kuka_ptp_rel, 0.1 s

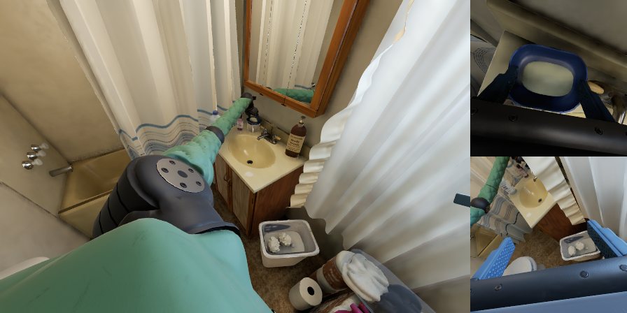R joints 43 35 -26 132 -98 78 19, 614 -52 1211, 22 82 -53, 83 -44 -33, 110. L joints 46 50 -8 41 -130 68 -24, 857 961 884, 46 8 -88, 18 -98 0, 88. Torso joints 727. Camera 102 73 1495, 40 63 -66, 84 -54 0

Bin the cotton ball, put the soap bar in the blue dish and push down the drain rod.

L: PTP_REL {A1 -1.43, A2 0.55, A3 0.63, A4 2.50, A5 0.25, A6 0.99, A7 1.25}
